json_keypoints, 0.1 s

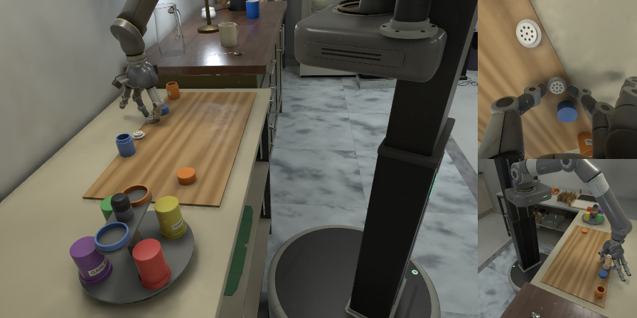R 701 161 43, 0 0 -100, 100 -8 0, 36, tips 0 -31 176, 30 122 159, 0 28 178, -30 125 157. Base. Camera -182 800 533, 52 -64 -56, -81 -58 -8
{"arm": {"points": [701.5, 161.2, 163.4, 673.1, 163.3, 43.4, 729.1, 158.7, 43.3], "thumb": [0.0, -31.2, 175.6], "index": [30.3, 122.2, 159.3], "middle": [0.0, 28.3, 178.1], "ring": [-30.3, 124.8, 156.8]}, "base": [0.0, 0.0, 0.000]}

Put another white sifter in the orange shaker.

{"arm": {"points": [701.2, 161.2, 157.5, 677.1, 163.1, 37.5, 725.3, 159.2, 37.5], "thumb": [0.0, -27.6, 175.1], "index": [30.3, 124.6, 156.9], "middle": [0.0, 22.9, 177.1], "ring": [-30.3, 123.8, 157.8]}}
